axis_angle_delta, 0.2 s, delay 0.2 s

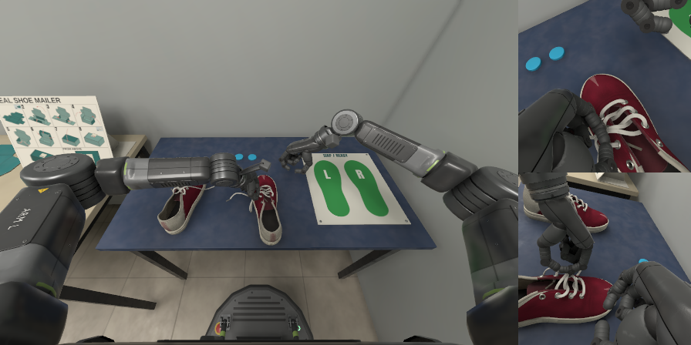R 492 -114 154, -27 14 -95, 47 88 0, 6, tips 18 32 106, 18 62 108, 6 44 74, -10 41 66, -21 39 59. L 443 4 80, -25 -32 -92, -97 7 24, 0, tips 18 -38 107, 20 -51 108, 6 -44 67, -10 -41 60, -22 -41 54. Base. Head 0 46. Camera 101 -1 603, 66 0 -76, 0 -100 0

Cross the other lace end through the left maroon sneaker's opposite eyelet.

right position: 0.0 0.0 0.1; gripper: 0.6; thumb: 0.0 0.0 0.0; index: 0.0 0.0 0.0; middle: 0.0 0.0 -0.1; ring: 0.0 -0.1 0.0; little: 0.0 0.0 0.0
left position: 0.0 -0.2 0.0; rotation: -0.02 -0.99 -0.15 12.8; gripper: 0.0; thumb: 0.0 -0.3 -0.1; index: 0.0 0.3 -0.2; middle: 0.0 0.0 -0.1; ring: 0.0 0.0 0.0; little: 0.0 0.0 0.0
base: 0.0 0.0 0.0
